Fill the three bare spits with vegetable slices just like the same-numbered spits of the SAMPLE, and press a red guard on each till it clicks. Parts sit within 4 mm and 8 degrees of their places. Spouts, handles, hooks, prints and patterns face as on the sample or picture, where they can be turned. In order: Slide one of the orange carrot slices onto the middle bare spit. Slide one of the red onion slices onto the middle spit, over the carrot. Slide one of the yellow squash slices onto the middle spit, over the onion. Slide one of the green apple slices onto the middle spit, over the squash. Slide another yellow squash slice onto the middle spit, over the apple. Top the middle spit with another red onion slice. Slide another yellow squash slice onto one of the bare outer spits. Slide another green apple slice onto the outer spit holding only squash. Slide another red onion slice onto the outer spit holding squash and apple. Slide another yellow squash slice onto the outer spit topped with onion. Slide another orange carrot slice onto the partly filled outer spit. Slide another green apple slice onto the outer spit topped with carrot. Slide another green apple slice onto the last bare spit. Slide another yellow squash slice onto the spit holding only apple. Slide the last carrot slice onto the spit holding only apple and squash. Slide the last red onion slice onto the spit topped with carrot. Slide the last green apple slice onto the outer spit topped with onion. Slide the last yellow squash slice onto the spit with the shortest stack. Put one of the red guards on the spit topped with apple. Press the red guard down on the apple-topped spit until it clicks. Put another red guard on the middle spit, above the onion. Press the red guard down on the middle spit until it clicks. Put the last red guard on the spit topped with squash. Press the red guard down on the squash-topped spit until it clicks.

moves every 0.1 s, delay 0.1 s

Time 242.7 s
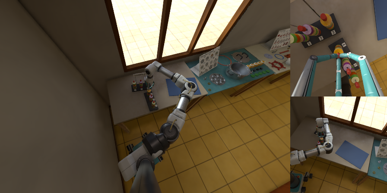C561 R508728405500600500572500431008t500490700i509505700m491505699e580656353

R500500498t500505500i496497500m504498500
Rt500505500i496498500m504498500
R500502499i496498500m504497500
R500505499t500505498i494497498m505497498
R500508498t500512495i486491494m513492494
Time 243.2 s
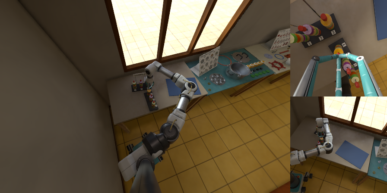C561 R508728405500600500572500431000t500494700i506504700m495504700e580656353

R500510498t500518493i479487490m520488490
R500513498t500518493i478487490m521488490
R501515498t500518493
R502517498m520488490
